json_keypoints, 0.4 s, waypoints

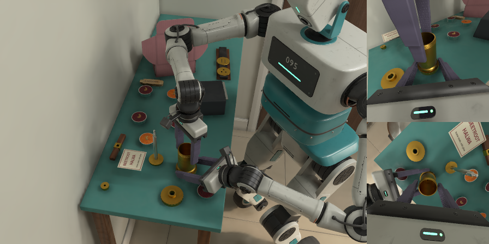R 468 -41 90, 0 0 -100, 11 -99 0, 67. L 467 -37 19, 32 -81 -50, -93 -37 0, 69. Base. Camera 859 624 1025, -34 -61 -72, -88 48 1
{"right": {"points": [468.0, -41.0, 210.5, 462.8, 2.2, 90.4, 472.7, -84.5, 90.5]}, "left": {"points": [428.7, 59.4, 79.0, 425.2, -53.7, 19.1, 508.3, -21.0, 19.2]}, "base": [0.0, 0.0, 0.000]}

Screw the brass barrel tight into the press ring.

{"right": {"points": [468.1, -40.3, 210.5, 432.0, -16.2, 90.4, 504.3, -64.9, 90.5]}, "left": {"points": [428.6, 59.2, 79.1, 429.9, -52.0, 19.1, 503.7, -22.9, 19.2]}, "base": [-0.2, 0.0, 0.000]}
